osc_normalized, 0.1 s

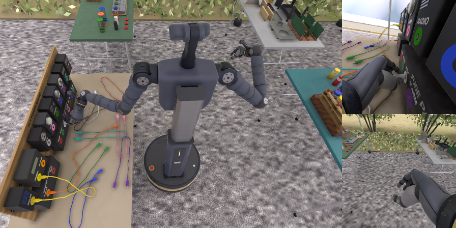R 406 -403 1115, 19 50 -85, 94 -34 0, 13, tips 15 27 124, 16 67 126, 6 43 74, -10 40 66, -22 39 60. L 54 745 853, -33 70 -64, 94 27 -20, 0, tips 9 -41 122, 15 -62 126, 6 -45 63, -10 -43 56, -22 -42 51. Base. Camera -716 177 2057, 56 -9 -82, -8 -100 6

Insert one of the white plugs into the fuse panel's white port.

[0.002, 0.000, -0.002, 0.000, 0.000, 0.000, 0.73, 0.000, 0.000, 0.000, 0.000, 0.000, 0.000, 0.000, 0.000, 0.000, 0.000, 0.000, 0.000, 0.000, 0.000, 0.000, 0.000, 0.004, -0.003, 0.001, 0.005, 0.010, 1.00, 0.000, 0.000, 0.000, 0.003, 0.006, -0.004, 0.000, 0.000, 0.000, 0.000, 0.000, 0.000, 0.000, 0.000, 0.000, 0.000, 0.000, 0.000]
